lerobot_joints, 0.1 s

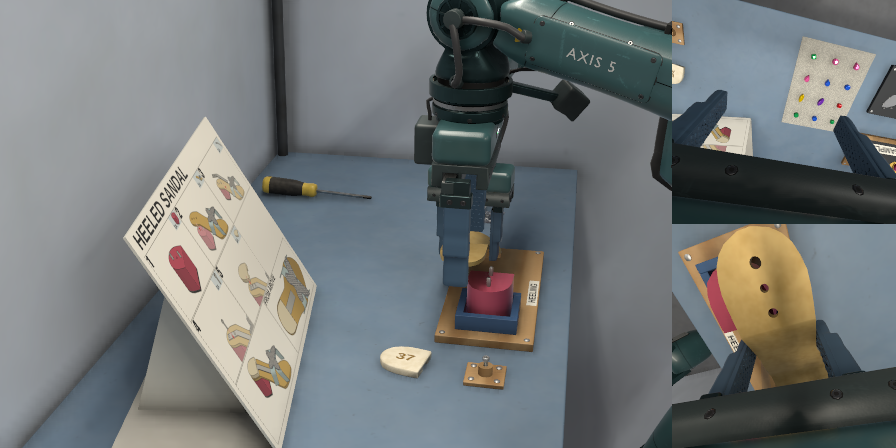R joints 94 19 -96 104 -87 84 -3, 397 -13 94, 0 1 -100, 100 -5 0, 59. L joints 2 113 16 100 117 -103 16, 349 450 307, 0 0 -100, 0 100 0, 110. Torso joints 379. Base. Camera 252 1291 683, 23 -89 -39, -97 -24 -2
{"right_j1.pos": 94.0, "right_j2.pos": 18.8, "right_j3.pos": -96.4, "right_j4.pos": 103.7, "right_j5.pos": -87.3, "right_j6.pos": 83.8, "right_j7.pos": -2.5, "right_grip.pos": 53, "left_j1.pos": 2.3, "left_j2.pos": 113.1, "left_j3.pos": 16.0, "left_j4.pos": 100.1, "left_j5.pos": 116.6, "left_j6.pos": -102.6, "left_j7.pos": 15.9, "left_grip.pos": 100, "t1.pos": 378.6, "forward.pos": 0.0, "left.pos": 0.0, "turn_left.pos": 0.0}

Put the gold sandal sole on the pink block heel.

{"right_j1.pos": 92.9, "right_j2.pos": 20.9, "right_j3.pos": -97.5, "right_j4.pos": 110.0, "right_j5.pos": -89.3, "right_j6.pos": 82.5, "right_j7.pos": 1.6, "right_grip.pos": 44, "left_j1.pos": 2.3, "left_j2.pos": 113.1, "left_j3.pos": 15.9, "left_j4.pos": 100.0, "left_j5.pos": 116.6, "left_j6.pos": -102.6, "left_j7.pos": 15.9, "left_grip.pos": 100, "t1.pos": 378.6, "forward.pos": -0.2, "left.pos": -0.1, "turn_left.pos": 0.0}
